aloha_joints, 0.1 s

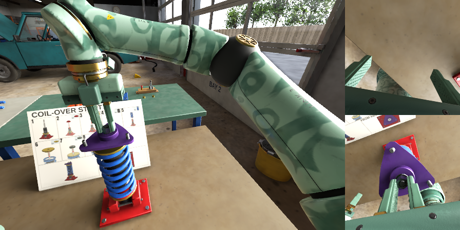R joints 132 17 -92 78 -111 125 40, 549 -67 321, -1 -1 -100, -36 -93 1, 18. L joints 118 53 -103 113 126 -101 111, 501 239 138, 0 0 -100, 35 -94 0, 110. Torso joints 181. Base. Head -33 30. Camera 216 -49 518, 73 -47 -49, -54 -84 0
[2.055, 0.917, -1.791, 1.974, 2.202, -1.762, 1.942, 1.00, 2.301, 0.294, -1.612, 1.365, -1.930, 2.180, 0.705, 0.16, 0.181, 0.000, 0.000, 0.000, -0.568, 0.518]

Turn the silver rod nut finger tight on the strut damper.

[2.054, 0.914, -1.791, 1.970, 2.202, -1.762, 1.941, 1.00, 2.274, 0.297, -1.576, 1.361, -1.982, 2.205, 1.162, 0.00, 0.181, 0.000, 0.000, 0.000, -0.567, 0.518]
